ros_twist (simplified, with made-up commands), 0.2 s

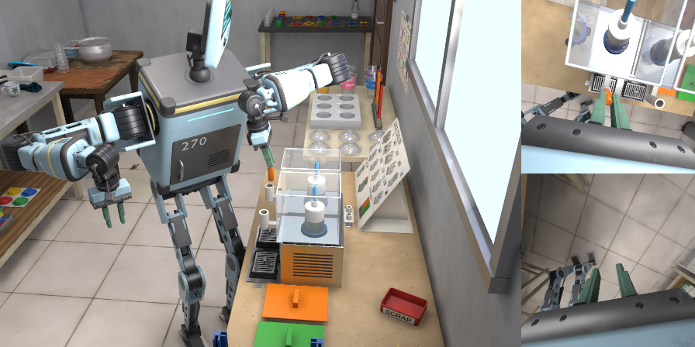R 301 -404 241, 0 0 -100, 0 -100 0, 29. L 361 103 313, 16 20 -97, 78 -62 0, 10. Base. Camera 1612 -660 1109, -75 44 -50, 52 86 -3

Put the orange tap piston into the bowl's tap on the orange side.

right_twist: {linear: {x: 0.000, y: 0.000, z: 0.000}, angular: {x: 0.00, y: 0.00, z: 0.00}}
right_gripper: {position: 0.029}
left_twist: {linear: {x: 0.000, y: 0.000, z: -0.042}, angular: {x: 0.00, y: 0.00, z: 0.00}}
left_gripper: {position: 0.000}
cmd_vel: {linear: {x: 0.000, y: 0.000}, angular: {z: 0.00}}
